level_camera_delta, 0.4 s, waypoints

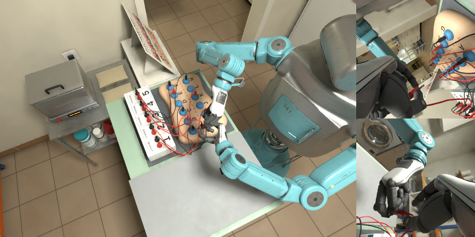R 78 741 361, -47 87 -16, -7 -22 -97, 15, tips 15 26 124, 15 68 125, 7 43 74. L 65 792 356, -80 33 50, -56 -10 -82, 0, tips 19 -35 107, 20 -57 108, 7 -44 63. Base. Camera 1896, -3 89 45, 100 3 0

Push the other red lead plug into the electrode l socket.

R493527495500500500500t500500500i500500500m500500500 L500500500500500500499t500488493i502512492m500500500 B500500500
